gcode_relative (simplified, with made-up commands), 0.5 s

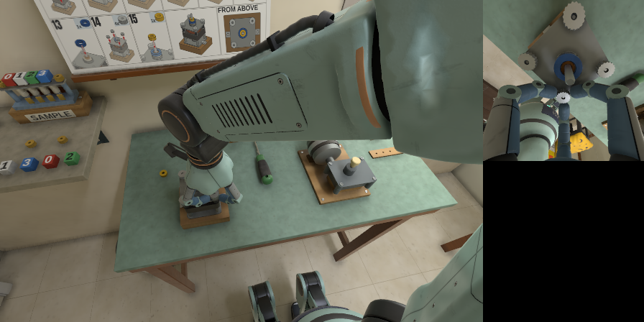R 294 209 114, 0 -1 -100, 35 -94 0, 23, tips 0 -20 133, 17 10 133, -16 11 133. Base. Camera 54 196 571, 57 -12 -81, -20 -98 0

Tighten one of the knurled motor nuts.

G91 G1 X0.0 Y0.0 Z0.0 A0.0 B-0.1 C11.1 S13.1
M100 (thumb) 0.0 4.9 0.7
M100 (index) -5.1 -1.7 0.3
M100 (middle) 3.2 -4.0 0.4
